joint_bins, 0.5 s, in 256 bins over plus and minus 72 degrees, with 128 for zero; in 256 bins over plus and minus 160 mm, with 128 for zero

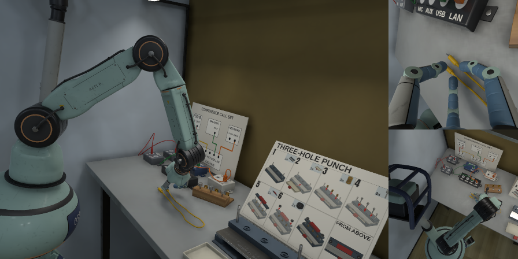R joints -1 39 114 63 51 22, 379 177 48, -15 69 -71, 17 -69 -71, 26, tips 0 -21 147, 18 10 146, -18 10 147. Torso joints 257. Base. Camera 242 -911 539, 19 95 -23, 98 -18 7

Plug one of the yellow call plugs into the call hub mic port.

121 133 127 136 124 125 46 128 128 128 128 128 128 128 128 128 128 128 128 128
